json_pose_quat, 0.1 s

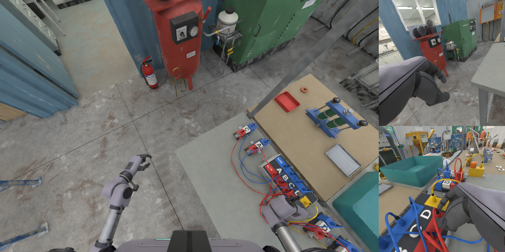R 90 -585 89, 41 -50 -77, -80 -60 -4, 12, tips 15 27 125, 22 64 125, 5 44 74, -11 40 66, -27 37 60. L 298 239 116, 23 -40 -89, -96 6 -28, 12, tips 15 -27 125, 22 -65 125, 5 -44 74, -11 -40 66, -27 -38 60. Base. Head 0 69. Camera 216 0 893, 36 0 -93, 0 -100 0
{"right": {"position": [0.090, -0.585, 0.089], "rotation": [0.137, 0.838, -0.427, 0.312], "gripper": 0.012, "thumb": [0.015, 0.027, 0.125], "index": [0.022, 0.064, 0.125], "middle": [0.005, 0.044, 0.074], "ring": [-0.011, 0.040, 0.066], "little": [-0.027, 0.037, 0.060]}, "left": {"position": [0.298, 0.239, 0.116], "rotation": [0.047, 0.645, -0.726, 0.235], "gripper": 0.012, "thumb": [0.015, -0.027, 0.125], "index": [0.022, -0.065, 0.125], "middle": [0.005, -0.044, 0.074], "ring": [-0.011, -0.040, 0.066], "little": [-0.027, -0.038, 0.060]}, "base": [0.000, 0.000, 0.000], "head": [-0.001, 1.201]}

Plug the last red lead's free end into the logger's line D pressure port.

{"right": {"position": [0.089, -0.585, 0.089], "gripper": 0.010, "thumb": [0.015, 0.029, 0.125], "index": [0.022, 0.063, 0.125], "middle": [0.005, 0.044, 0.075], "ring": [-0.011, 0.040, 0.067]}, "left": {"position": [0.298, 0.239, 0.115], "little": [-0.027, -0.038, 0.059]}}
